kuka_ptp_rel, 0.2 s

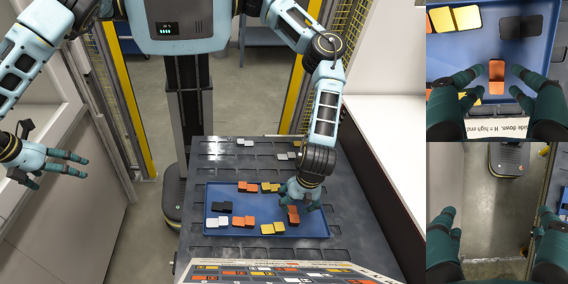R joints 109 -11 136 72 52 80 45, 491 -325 234, -27 21 -94, -2 97 23, 112, tips 19 -66 131, 19 66 131, -19 66 131, -19 -66 131. L joints 66 39 -91 60 -98 70 103, 534 304 70, -7 1 -100, 17 99 0, 36, tips 19 27 131, 19 -26 131, -19 -27 131, -19 27 131. Torso joints 811. Base. Camera 910 37 721, -71 5 -70, 8 100 -1

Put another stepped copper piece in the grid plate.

R: PTP_REL {A1 -0.04, A2 0.04, A3 0.00, A4 -0.09, A5 -0.01, A6 0.03, A7 0.03}
L: PTP_REL {A1 -1.25, A2 -1.60, A3 -0.10, A4 -2.87, A5 0.04, A6 -1.38, A7 -1.15}
L: GRIP(36.6)
